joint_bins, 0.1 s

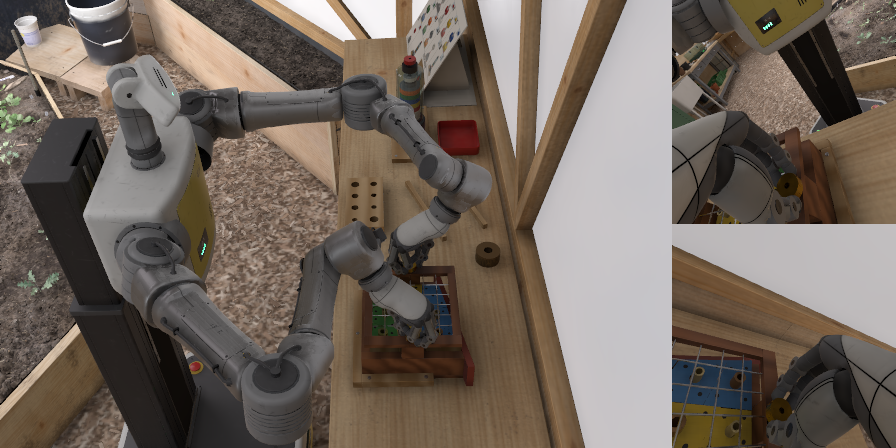R joints 76 69 -77 140 54 -98 116, 561 -236 137, 1 0 -100, 87 -49 0, 19, tips 16 34 134, 26 69 135, 6 69 135, -11 46 60. L joints 89 25 -67 76 127 -96 -89, 569 -52 137, 0 -1 -100, 95 30 -1, 19, tips 16 -34 133, 26 -70 136, 7 -68 135, -11 -46 60. Torso joints 646. Base. Camera 517 -1118 1268, -7 73 -69, 100 3 -7

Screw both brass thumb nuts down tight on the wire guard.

128 128 128 128 128 128 128 11 128 128 128 128 128 128 128 128 128 128 128 128 128 128 128 128 128 128 128 9 128 128 128 128 128 128 128 128 128 128 128 128 128 128 128 128
